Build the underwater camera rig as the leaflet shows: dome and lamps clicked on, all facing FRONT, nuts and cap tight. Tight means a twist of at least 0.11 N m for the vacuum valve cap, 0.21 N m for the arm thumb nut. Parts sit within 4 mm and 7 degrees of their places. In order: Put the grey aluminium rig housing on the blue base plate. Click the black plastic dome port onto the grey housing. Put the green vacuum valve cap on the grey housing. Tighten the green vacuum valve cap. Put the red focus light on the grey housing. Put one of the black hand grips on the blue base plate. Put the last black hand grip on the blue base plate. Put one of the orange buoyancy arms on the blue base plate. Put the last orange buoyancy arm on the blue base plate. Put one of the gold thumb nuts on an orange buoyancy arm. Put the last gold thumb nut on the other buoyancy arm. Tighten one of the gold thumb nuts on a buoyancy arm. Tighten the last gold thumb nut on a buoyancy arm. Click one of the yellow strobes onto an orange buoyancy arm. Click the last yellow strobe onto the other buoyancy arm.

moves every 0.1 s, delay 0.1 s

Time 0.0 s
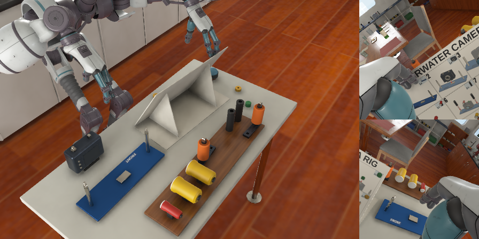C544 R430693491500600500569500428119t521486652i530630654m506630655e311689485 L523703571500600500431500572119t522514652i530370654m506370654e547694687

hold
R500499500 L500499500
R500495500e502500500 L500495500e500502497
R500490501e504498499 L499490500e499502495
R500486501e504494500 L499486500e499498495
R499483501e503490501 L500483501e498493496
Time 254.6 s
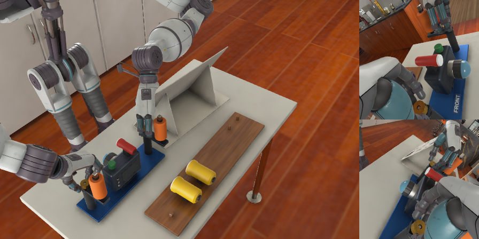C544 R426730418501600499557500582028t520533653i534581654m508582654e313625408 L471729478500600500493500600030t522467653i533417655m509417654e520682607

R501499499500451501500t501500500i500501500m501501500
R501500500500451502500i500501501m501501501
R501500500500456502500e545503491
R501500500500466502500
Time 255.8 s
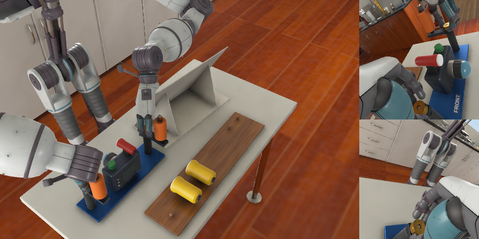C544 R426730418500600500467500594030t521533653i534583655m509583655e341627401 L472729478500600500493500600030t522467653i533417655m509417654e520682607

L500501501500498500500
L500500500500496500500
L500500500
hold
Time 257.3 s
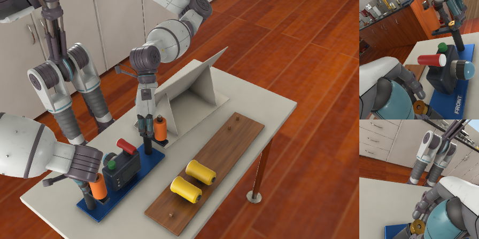C544 R426730418500600500467500595027t521533653i534580655m509581655e341627401 L472729478500600500486500599030t522467653i533417655m509417654e519684607

Rt500501499i500498499m500499499
Rt501515495i498492497m499494497
R500501500t503528490i497486495m499489494
Rt504537486i497481493m499485493
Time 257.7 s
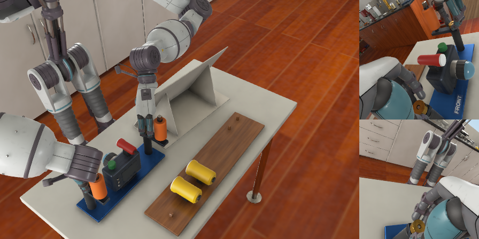C544 R426730417500600500467500595020t521536653i534577655m509576654e341627401 L471730478500600500486500599030t522467653i533417655m509417654e519684607

Rt505537486i497481493m499485493
Rt505534487m499486494
Rt505535486m499485494
Ri497481493
R500501501500501500500t504534487i497482494m499486494
R500501501500506500500t504532488i497483494m499487494
R500501501500513500500t504530489i497484494m500488495
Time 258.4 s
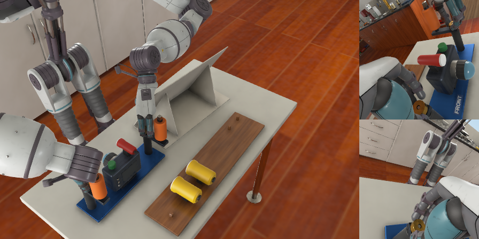C544 R426730417500600500467500595017t521538653i534576654m509575654e341628401 L472730478500600500486500599030t522467653i533417655m509417654e519684607

R500501501500521499500t504528490i497485494m500489495
R500501500500528499500t504526491i497486495m500490496e475497504
R499501500500531499500t503526491m499491496
R499501500500532500500t503525491
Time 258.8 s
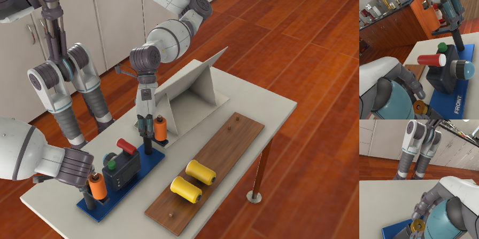C544 R426730417500600499493501600017t521538653i534576654m509575654e334627402 L471730478500600500486500599030t522467653i533417655m509417654e519684607

R500501500501532499500
R500501501501532499500t505527491m500489496
R500500500500532499500t506529490i497484495m500488495e469495509
R501500500499532499500t509531489m500486494
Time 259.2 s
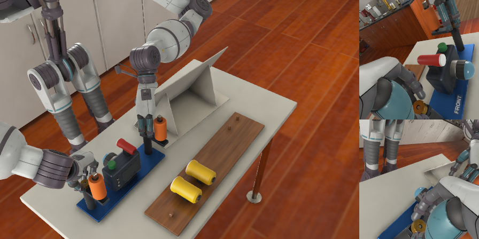C544 R426730417500600500531500595018t518538652i534576654m508576654e322626405 L471730478500600500486500599030t522467653i533417655m509417654e519684607

R502500499499533499500t512530490
R503501499500533498500t515529490i496488495
R503500498500528498500t518527491i496490496m499486495
R504500497499521498500t521525492i496492496m499486495
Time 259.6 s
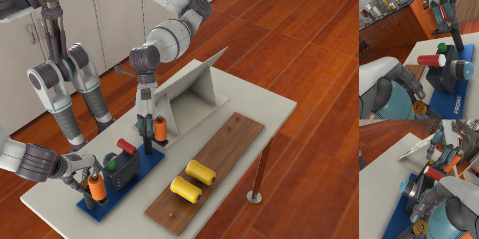C544 R425730418499600500571501570016t509539651i536571654m509579654e311625409 L471729478500600500486500599030t522467653i533417655m509417654e519684607

R505500497499513498500t523524493i496493497
Rt524524493m499483493
Rt512524492i498496499m498480492
Rt507527490i498494498m498479491
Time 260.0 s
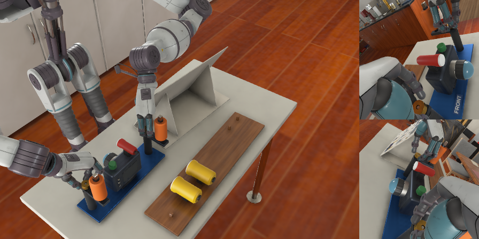C544 R426730418500600501583499556015t522540652i534569652m510581655e307624410 L471729478500600500486500599030t522467653i533417655m509417654e519684607

R502500497499502500500
Rt507529489i498493497m498477490
R503500497t507528490
hold
Rt506527490i498494498m498478490
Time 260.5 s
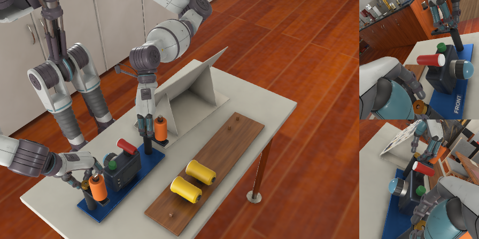C544 R426730418501600501583499556014t523540652i533568652m509581655e307624410 L471729478500600500486500599030t522467653i533417655m509417654e519684607

Lt500497500i500504500m500503500
Rt506525492i499496499m498479491 Lt500495500i500505500m500505500
Li500506500
Lt499496500i500506500m500499500
Rt506523492i499497499m499482493 Lt500495499i500503499m500504499
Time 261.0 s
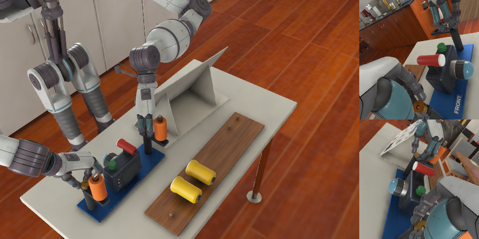C544 R425730418500600501583499556015t522540653i533568653m509581656e307624410 L471729478500600500486500599023t522464653i533422655m509420655e519684607

Rt506522493i499498499m499483493 Lt501481494i499509497m500510496
Rt505520493 Lt503473490i498512495m499515494
Rt505519494i499499499
Rm499481492 Li498513496m499515494
Rt505520493i499498499m499480491
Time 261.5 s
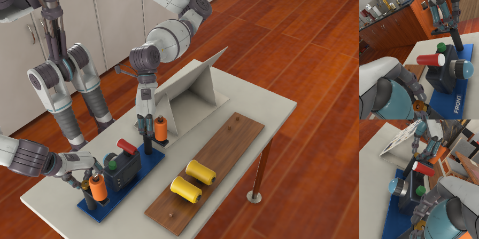C544 R426730418500600501583499556015t523540653i533569653m509581656e307624410 L471729478500600500486500599018t522461652i534424654m508421654e519684607

Rt505522493m499479491
Rt505523492i499496499 L500501499
Rt505524492m498478490
Rt504524492
L501501499500503500500
L501501499500508500500
Rt504522492i499498499m498479490 L501501499500516500500t503473491
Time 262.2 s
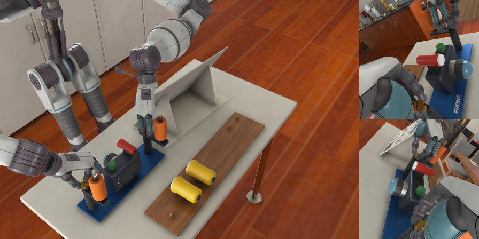C544 R426730418501600501583499556015t522540653i534569653m509581656e307624410 L471730478500600500489500599018t522461652i534425654m508422654e519684607

L500501499501523500500t502475491i498511496m500512495
L500501499501528500500t501473491i498512496m500513495
L500501499501530501500t502470489i497514495m500514494
Rt504525492m499478490 L500501500500530501500t501473491i498512496m500513495
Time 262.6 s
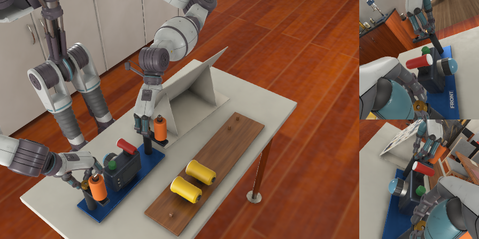C544 R426730418500600501583499556015t522539653i533569653m509581655e307624410 L471730478501600500521499598018t523461653i534425654m509422654e524677606

L501501499500530501500t501474491i498511496m500512495
Rt504526491i499497499m498477489 L500501499500530501500t500472490i498513496m499513495
Rt504525491i499497499 L500501499501530501500t499469488i497514495m499514494
Rt503524492i499498500m498479491 L500501500501530501500t498466487i497516494m499515494
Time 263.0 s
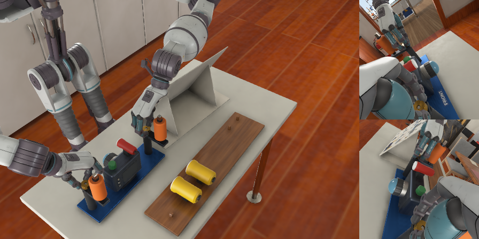C544 R425730418500600501583499556015t522540653i533569653m509581655e307624410 L472729478501600500559500581017t526461653i534425654m508423654e529667602

Ri499499500m499480491 L499501499501530501500
L499501499501531500500t496467487
Rt503522493 L499501500501531500500t494468487m501513494
Rt503521493i499499499m498481491 L500501500501531500500t492470488i498516494m501511495
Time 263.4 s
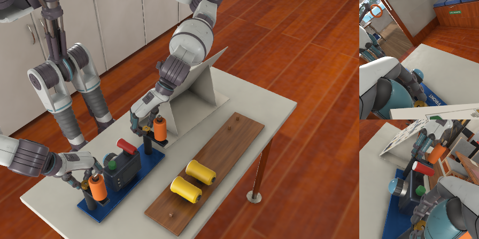C544 R426730418500600501583499556015t522540653i533569653m510581655e307624410 L471729478501600500586500550015t529461653i533425654m507425653e530664594

Rt503520494i499500500 L500501498501530500500t491472489i498513495m501511495e498496470
Rm498481492 L500501498501527500500t490473490i498511496
Rt503522493m498480491 L500501498501522500500t488474490m500511496
L500501498501515500500t487474490i498510497m500510496
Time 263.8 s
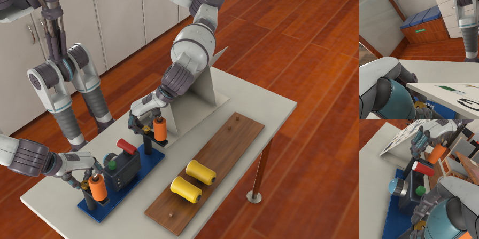C544 R425730418500600501583499556015t522539653i533570653m509581655e307624410 L471729478500600500599500515013t531459652i533427653m508425653e529663584

Rt503521493m499481491 Lt485475490
Lt484476490i499509497m501509496
L500501499500502499500t483477490
Rm498480491 Lt482477491m501508496
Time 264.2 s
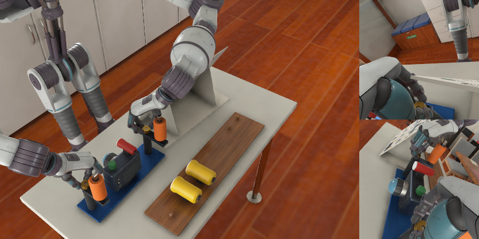C544 R426730418500600501583499556015t522539653i533570653m510581655e307624410 L472729478500600500600500506013t532459652i534427654m508425654e528663580

Lt482478491i498508497
Rt502516495m499484493 Lt494485495i499506498m501506497
Rt501505499m500495498 Lt495494498i500502499m500502499
Rt500499500i500501500m501500500 Lt500501500i501500500m500500501
Rm500501500 Li500499500m500499500
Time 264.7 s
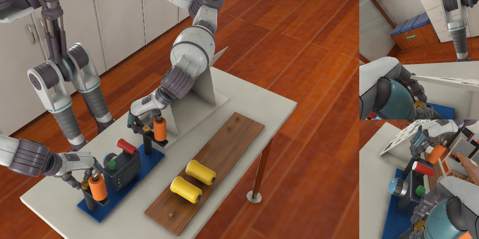C544 R426730418500600501583499555016t522539653i533570653m510581655e307624410 L471729478500600500600500506014t533460652i534427654m508424653e528663580

Rt500499500i500502500m500501500 Lt498501500
Rm500501500 Li499498500m500498500
Rt500497500i500504501m500503500 Lt498502500i500497500m500497500
Rt500493500i500512501m500507499 Lt494507500i500492500m500492500
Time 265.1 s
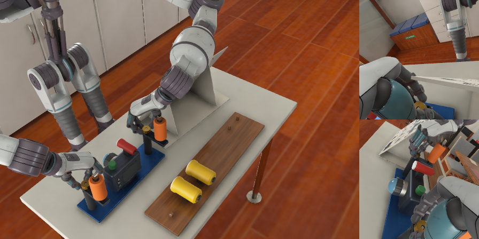C544 R426730418500600500584500555019t522537653i534571653m510583656e307624410 L471729478500600500600500505017t533462652i534426654m508423654e528663580

Rt500492500i500514500m499505499 Lt490509501i500492501m501491501
Rt500495500i499514500m499501499 Lt487508501i500493501m501495501
Rt500499500i500505500m499497500 Lt493503501
Ri500499501 Lt497499500m501501500
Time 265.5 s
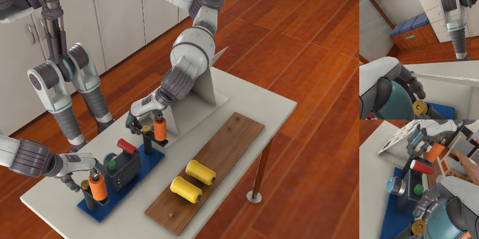C544 R426730417500600500584500555037t522530653i533587654m509588655e307624410 L472730478500600500600500505035t522470653i534417655m508414655e528663580

Rt500501500
Ri500498500
hold
hold
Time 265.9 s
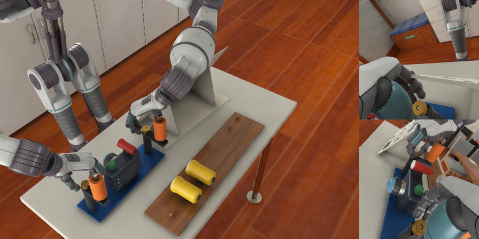C544 R426730417500600500584500555034t522531653i534585655m509585655e307624410 L471730478501600500600499505033t521469653i534416655m509415655e528663580

L500499500
hold
R500499500500499500500 L500499500500498500500
R500500500500493500500 L500500500500491500500
R500500500500485500500e513498494 L500500500500482500500
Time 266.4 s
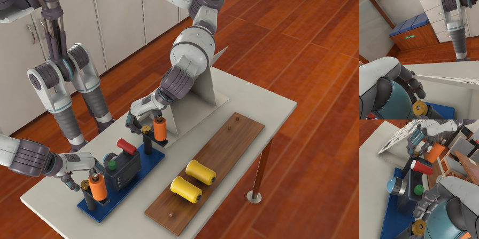C544 R426730417500600500584500555034t522531653i534584654m509585655e307624410 L471729478501600500600499505033t521469653i534416655m509415655e528663580

R500500500500475500500 L500500500500471500500e505500529
R501499499500468500500 L501500500499462500500
R501500500500465501500 L501499501499457501500
R501501500500464501500 L499500501499456501500e498513540
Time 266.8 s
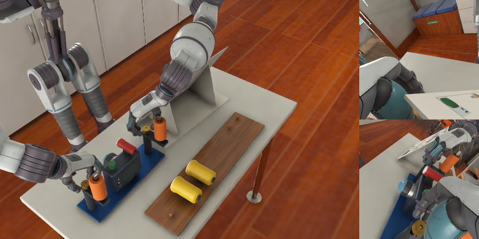C544 R426729417501600500563499578034t522531653i534585654m509585655e314624407 L472729477501600501591498541033t521469653i534416655m509415655e530663589

R501500500500465501500 L499499501499457501500e492523536
R501499500500466501500 L499500500498458500500
R500499500499466501500 L500500500498459499500
R501499499499465501500e535501493 L500499500499459499500
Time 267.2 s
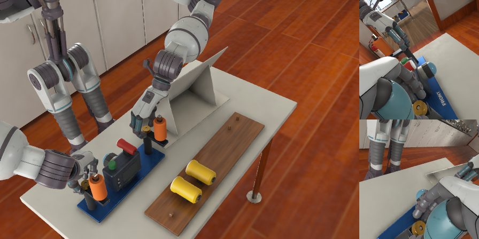C544 R426730418501600500519500598034t522531653i534585654m509585655e326626404 L472730478500600502552499585033t521469653i534416655m509415655e528670603

R500501500500470502500 L500500500499463500500
R501500499500476502500 L500499500499470499500
R500501500499485502500 L500500500499482499500
L499500500499492499500
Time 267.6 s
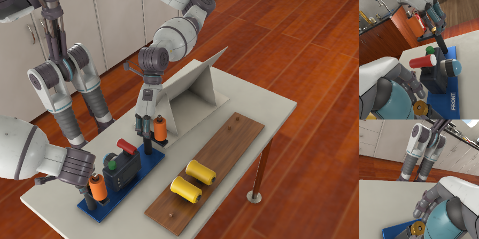C544 R426730418501600500478500597034t522531653i534585654m509585655e338627401 L472729478499600501504499600033t521469653i534416655m509415655e522680607

hold
R500500500500500500500
L500500500
hold
